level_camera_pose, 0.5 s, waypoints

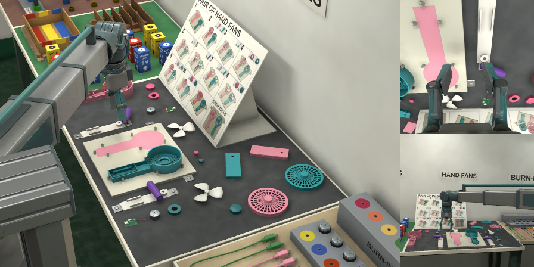R -236 1003 1539, 1 100 -1, -41 1 91, 52. Camera 1084, -1 58 82, 100 1 0
R441751635501600499459501591052

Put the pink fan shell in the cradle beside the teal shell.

R420755683501600500460500592052
